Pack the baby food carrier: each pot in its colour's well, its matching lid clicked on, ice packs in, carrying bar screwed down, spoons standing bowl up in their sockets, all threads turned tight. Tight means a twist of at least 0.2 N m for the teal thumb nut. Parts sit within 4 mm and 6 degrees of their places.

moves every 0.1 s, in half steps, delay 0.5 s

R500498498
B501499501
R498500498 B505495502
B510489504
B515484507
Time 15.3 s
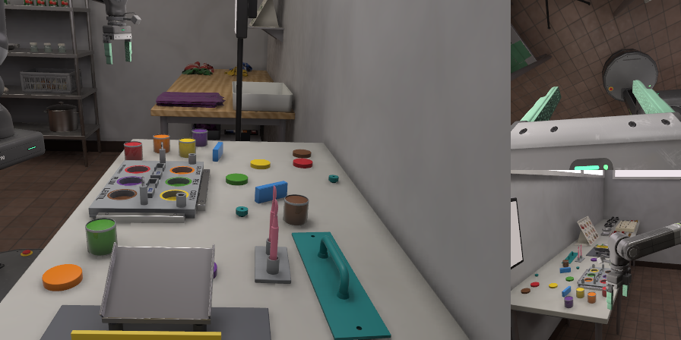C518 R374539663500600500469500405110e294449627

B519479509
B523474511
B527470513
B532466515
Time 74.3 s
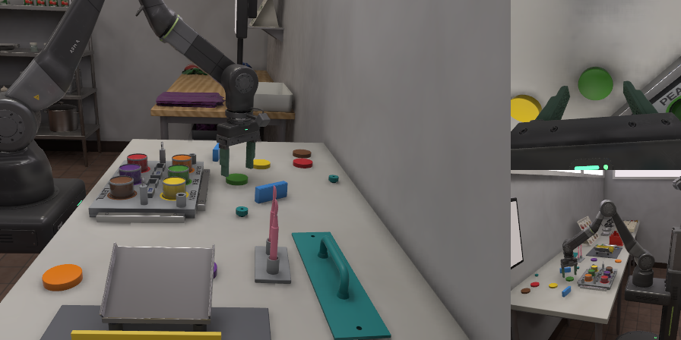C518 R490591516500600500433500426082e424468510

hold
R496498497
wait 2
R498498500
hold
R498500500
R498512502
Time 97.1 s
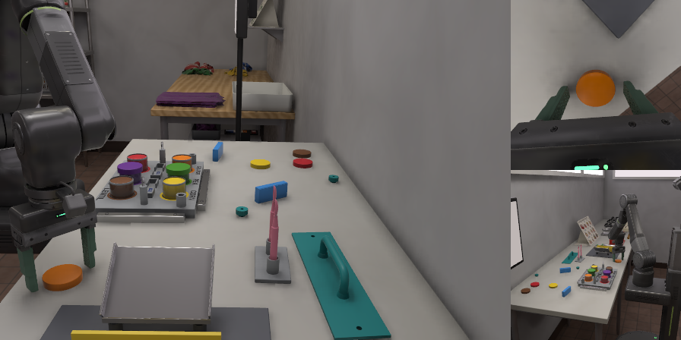C518 R424597399500600500434500425082e401462447

hold
hold
hold
R500498502500500500497
hold
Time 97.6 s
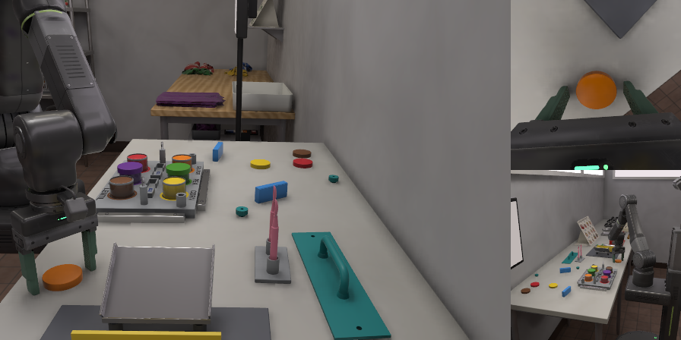C518 R424597399500600500434500425063e401462446

hold
R500478502
R499454504
R502428514
R506412529
R513416552
R518432573
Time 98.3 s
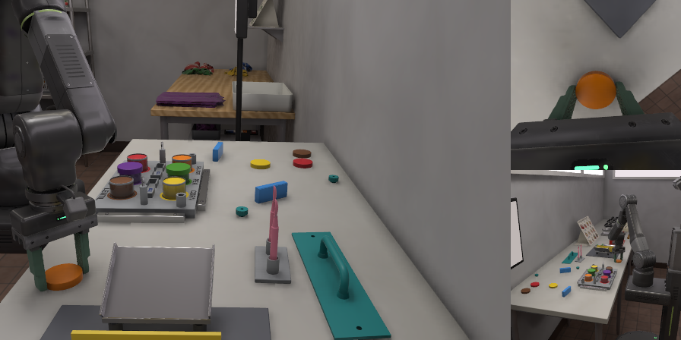C518 R424597399500600501434500425058e400461447

R521454590
R522474598
R523488602
R523494604
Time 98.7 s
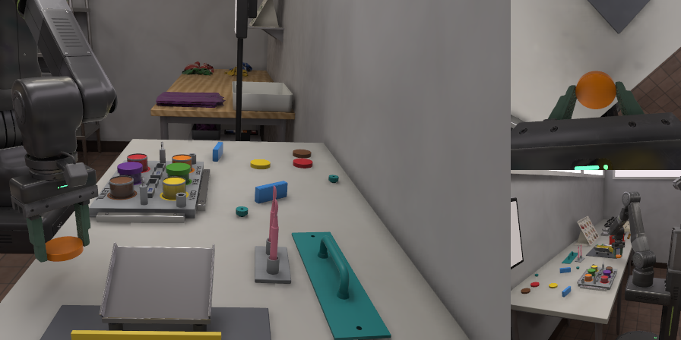C518 R425580404500600500434500425058e391454460

R525498607
R525498605
R525498605
R525498605
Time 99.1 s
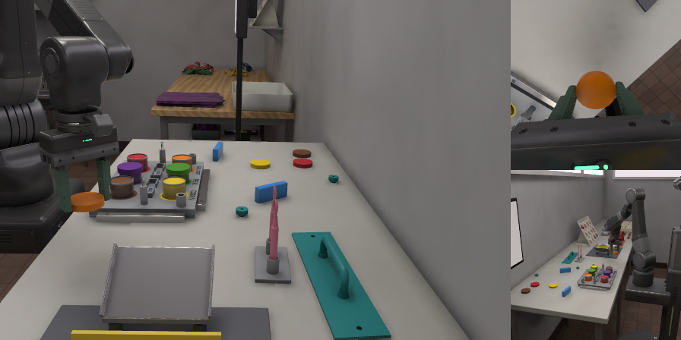C518 R430572423500600500434500425058e384449474

R525498605
R525500605
R525500605
R525498605
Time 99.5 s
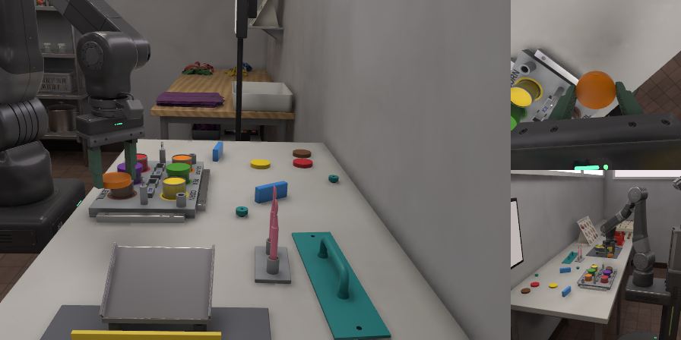C518 R435571446500600500434499425058e379448483

R525498605
R527498605
R527498605
R525498605
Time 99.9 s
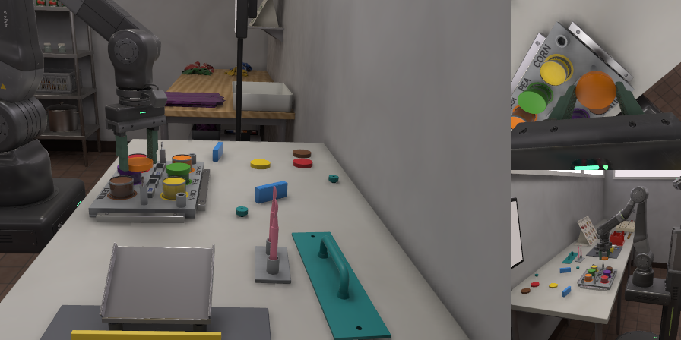C518 R441570469500600500434499425058e378447488

R525500603
R526506599
R521524580
R514540555
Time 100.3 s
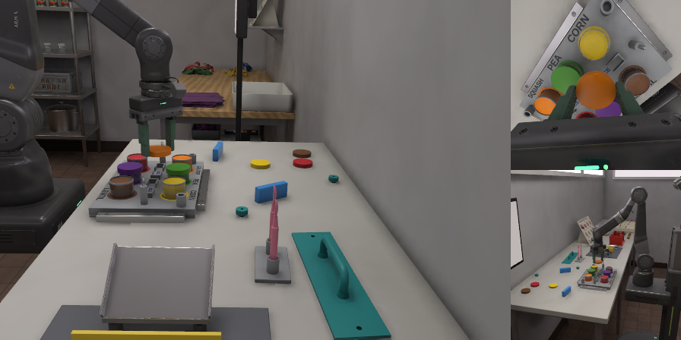C518 R446570492500600500434500425058e380448493

R508538529
R503528510
R498516500
hold
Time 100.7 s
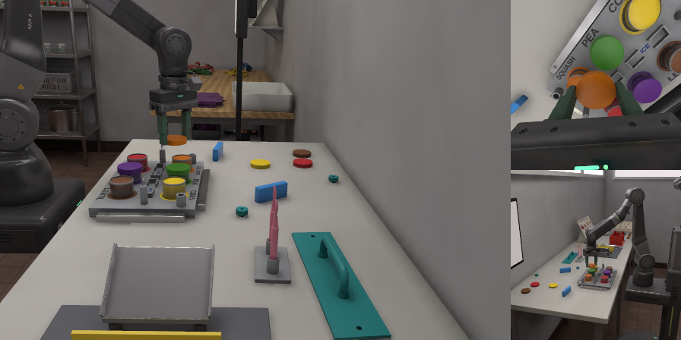C518 R452571513500600500434500425058e387450500

hold
hold
hold
hold
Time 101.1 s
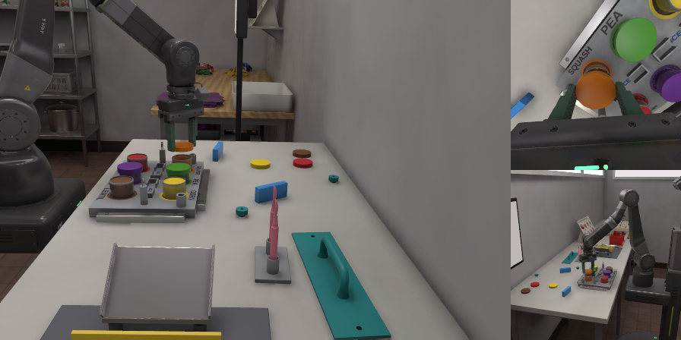C518 R453578519500600500434500425058e392452504

R500498498
hold
R498500498
R498500498
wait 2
R498510500500498500500
R498518500
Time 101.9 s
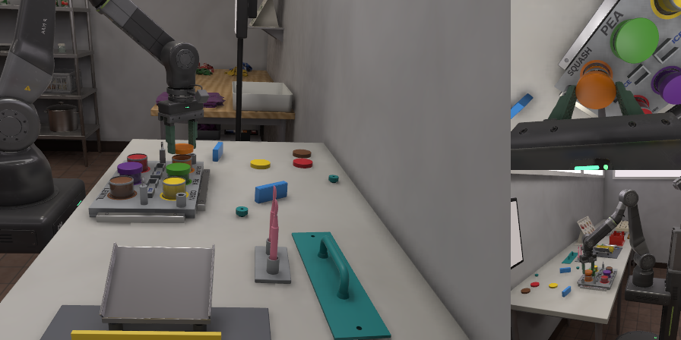C518 R453578519500600500434500425058e392452504

R500520498
R498518498
R498516500
R498514500
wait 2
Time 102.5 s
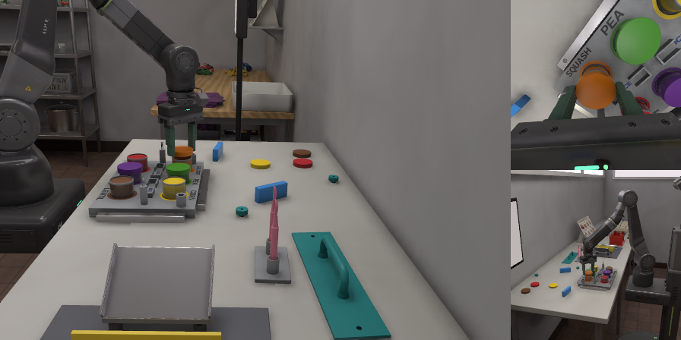C518 R453581519500600500434500425058e395453505

hold
hold
R500502500500500498511
hold
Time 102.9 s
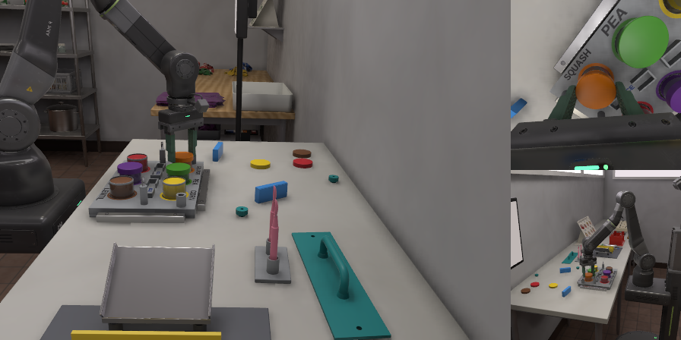C518 R453584519500600500434500425058e397453506

R498500498500500500500
R498500498
R500496500
R500482500
R498468498
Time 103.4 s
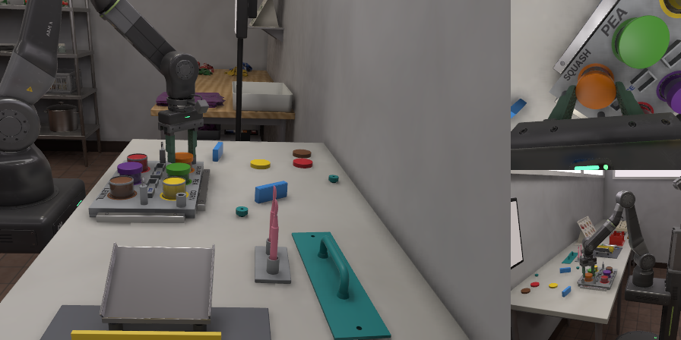C518 R453584519500600500434501425058e397453506

R498474498
hold
hold
R498500500500500500465
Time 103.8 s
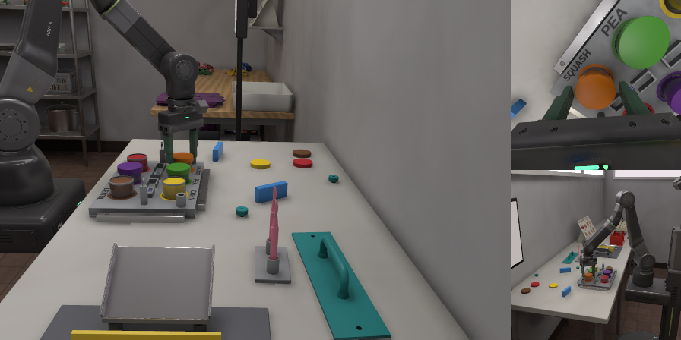C518 R453584519500600500434500425069e396453506

hold
hold
hold
hold
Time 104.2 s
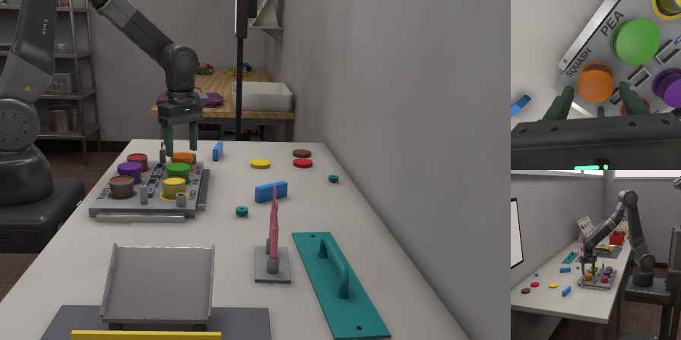C518 R453580519500600500434500425069e393452504

hold
R500500498
R500510498
R498522500
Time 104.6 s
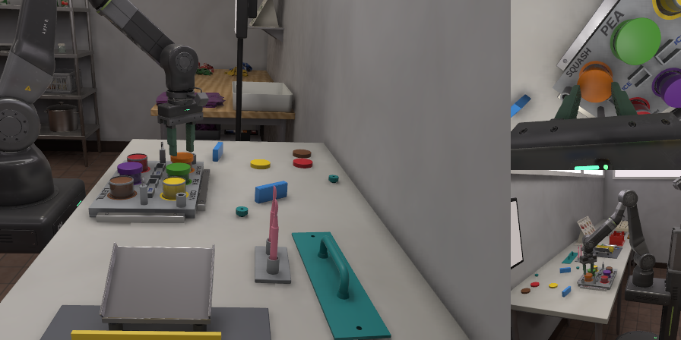C518 R453580519500600500434500425034e393452504

R498526500
R498528500
hold
R498528500
hold
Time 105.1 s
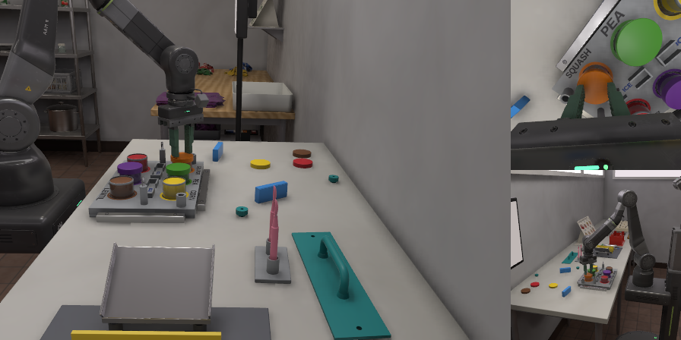C518 R453582519500600500434500425034e395453505

hold
R498512500
R504494503500500502540
R522478515500500500540
R546468529500500500540
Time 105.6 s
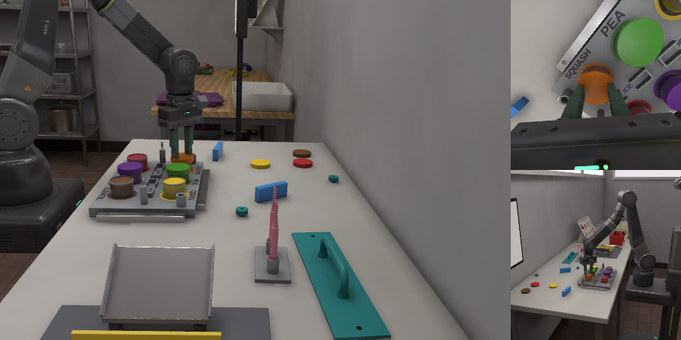C518 R453582518501600500434501425034e395453505

R565480538500500500540
R578494546500500500540
R584500551500500500531
R584500551
R582500548
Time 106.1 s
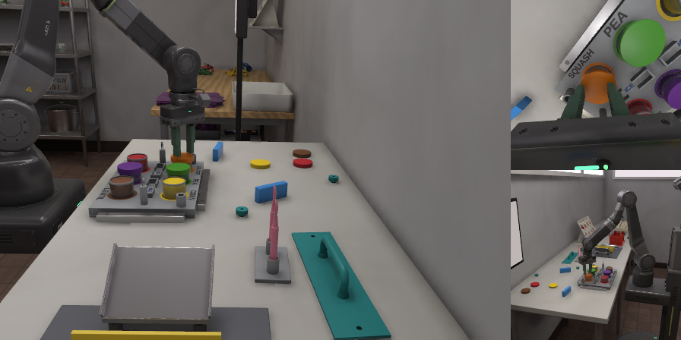C518 R457579521500600500434500425034e396453506

R580500548
R580500548
R580504548
R575520543
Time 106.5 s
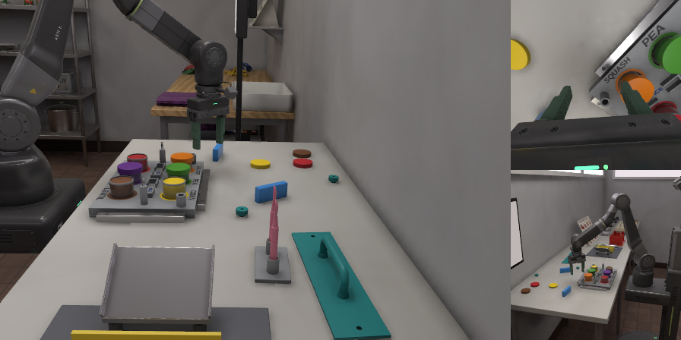C518 R474577531499600500434499425082e408460513

R565536538
R543548524
R522550513
R508538503
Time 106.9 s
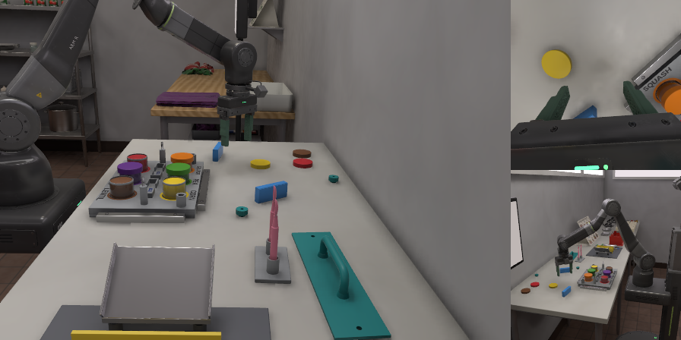C518 R493578542499600499434499425081e421469520

R500524500
R498512498
hold
hold
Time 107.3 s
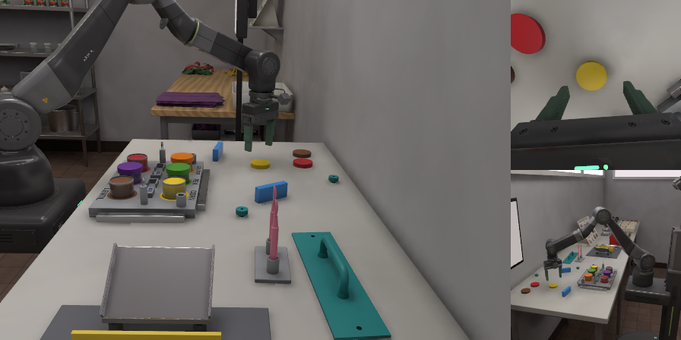C518 R505586549499600499434499425081e431480526

hold
hold
hold
R496498497
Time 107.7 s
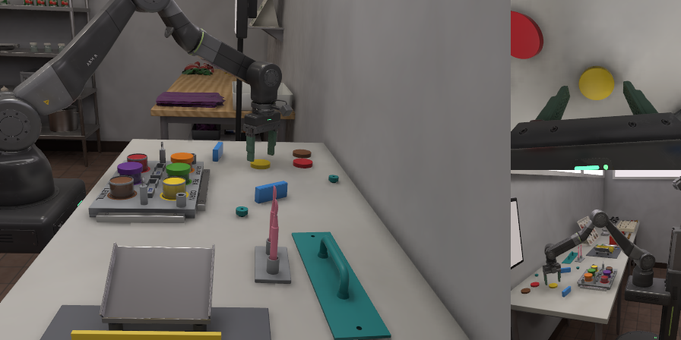C518 R506591550500600500434500425081e432482527

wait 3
R498510498
R498524498
R498526498
R498520498
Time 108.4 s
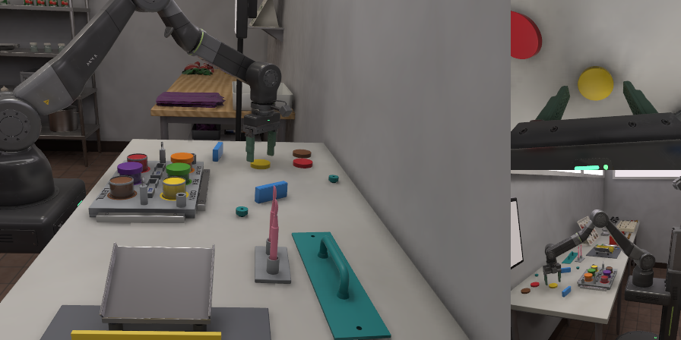C518 R506591550500600500434500425081e432481527

hold
hold
R498498500502500498473
hold
R498498498500500500500
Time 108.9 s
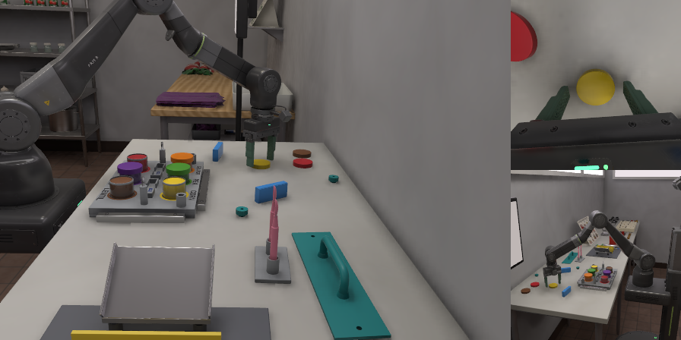C518 R506596550500600500434499425081e434484528

hold
hold
hold
hold
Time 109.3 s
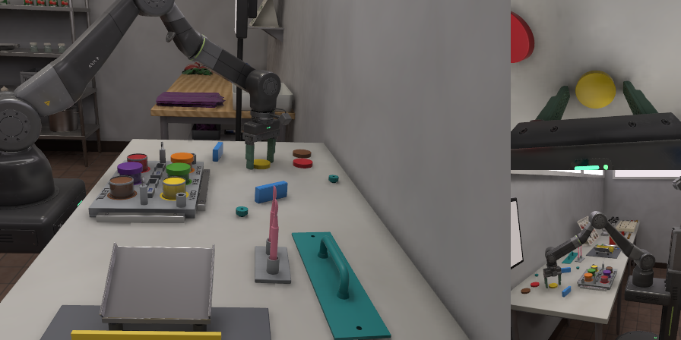C518 R506597550500600501434501425081e434484528

hold
R498478498
R497456495
R488432484
R478420469
R465426448
R453446433
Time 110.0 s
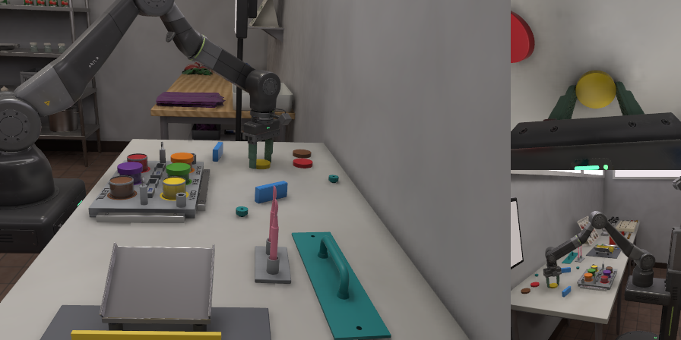C518 R505597550500600500434500425058e433483527

R447468421
R443486417
R442494415
R442494415
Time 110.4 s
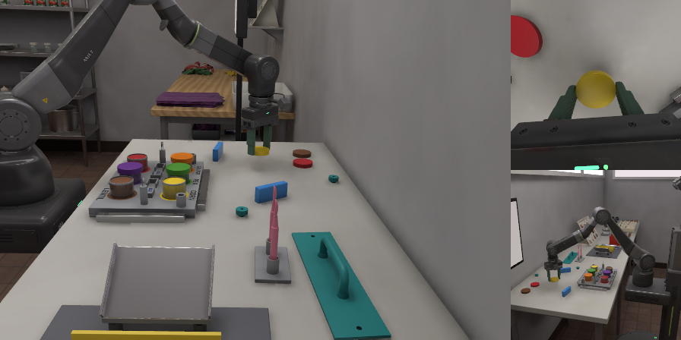C518 R502582545500600500434501425058e425473521

R442494415
R442496415
R440496414
R440496414
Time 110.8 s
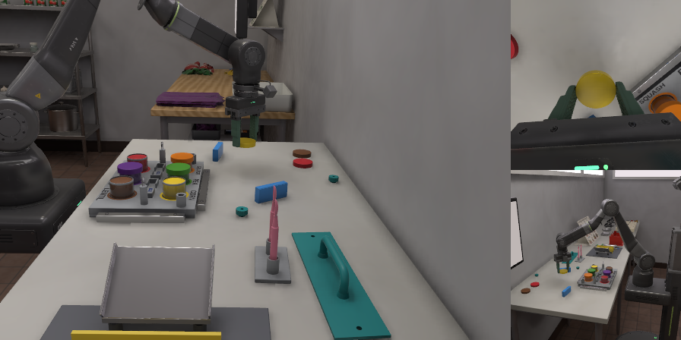C518 R491576528500600501434501425058e415463511

R442496415
R441496417
R441496417
R443496419
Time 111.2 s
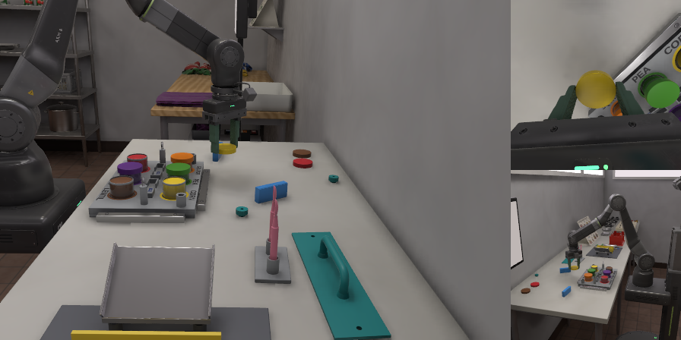C518 R478575509500600501434501425058e406456501

R452502430
R461508446
R478514469
R492516487
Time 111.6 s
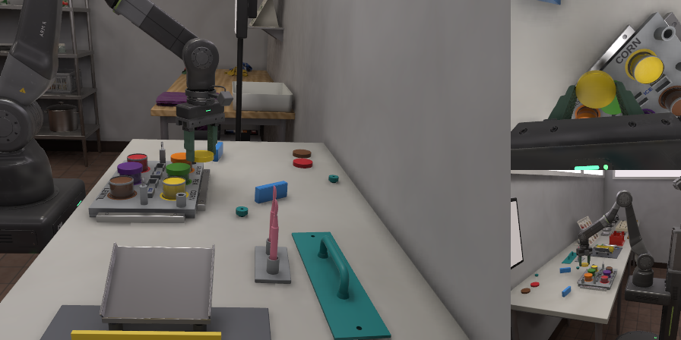C518 R465575491500600501434501425058e397452493

R496512497
R498504500
hold
hold
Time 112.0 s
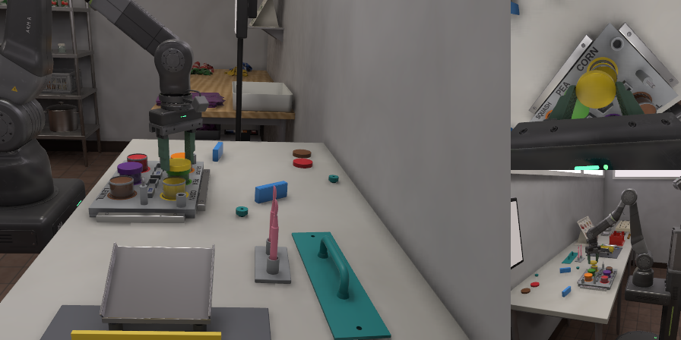C518 R456576477500600501434501425058e393451489

hold
hold
R500500502
hold
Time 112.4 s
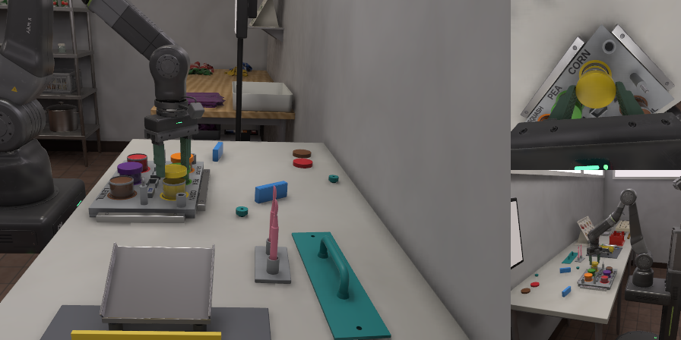C518 R455578476500600500434500425058e394451489

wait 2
R500510500
R498520502
R498520502
R500516500
R500516500
R498514500
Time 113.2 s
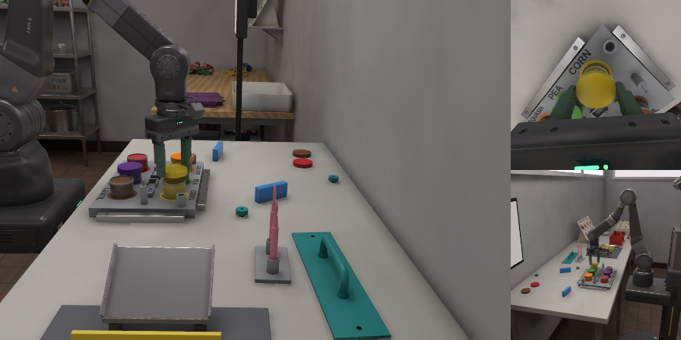C518 R455578476500600500434500425058e395451489

R498508500
hold
hold
R498502500500500500511
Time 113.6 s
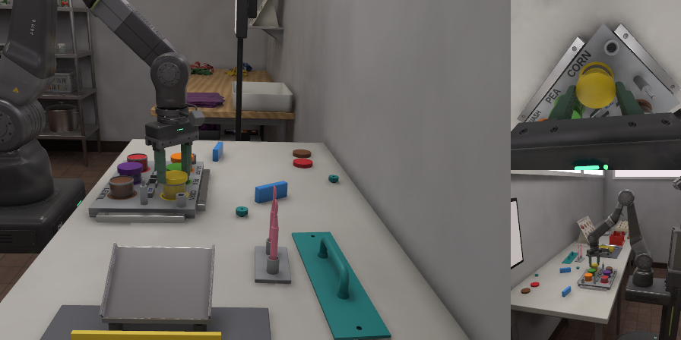C518 R455583476500600500434500425058e399453490

hold
hold
hold
R498496500
R500482500
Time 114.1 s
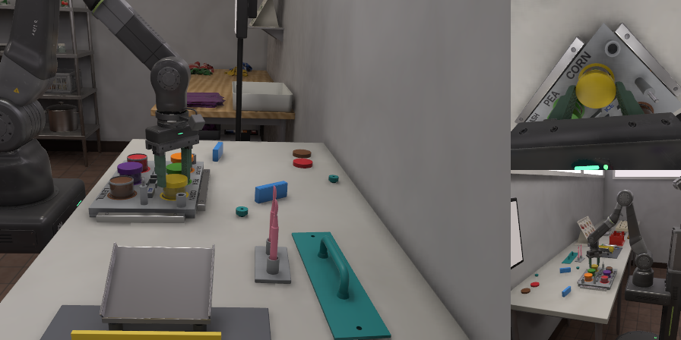C518 R455584476500600500434500425058e399453490

R500470500
R500476500
hold
hold
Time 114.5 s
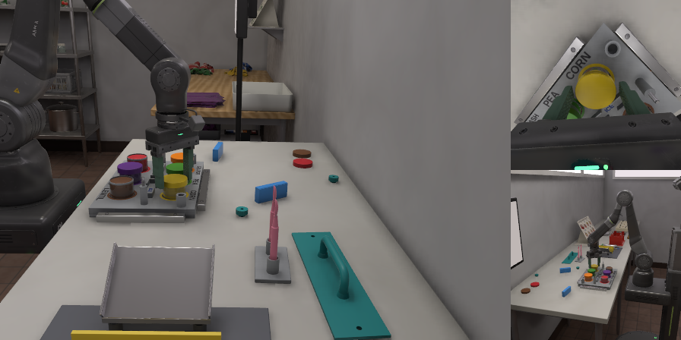C518 R455584476500600500434500425069e399453490

R498500500500500500465
hold
hold
hold
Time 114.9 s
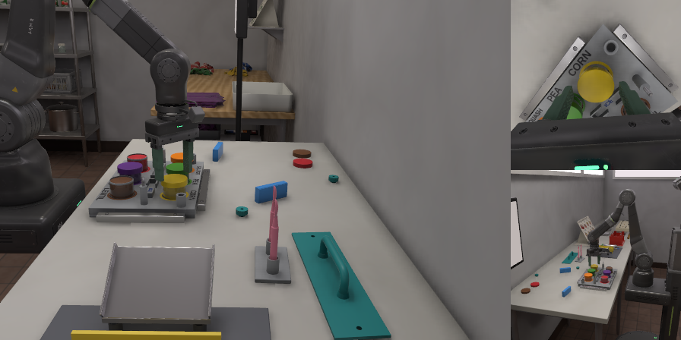C518 R456580476500600500434500425069e396452489

hold
hold
R500500500
R500510500
R498522500
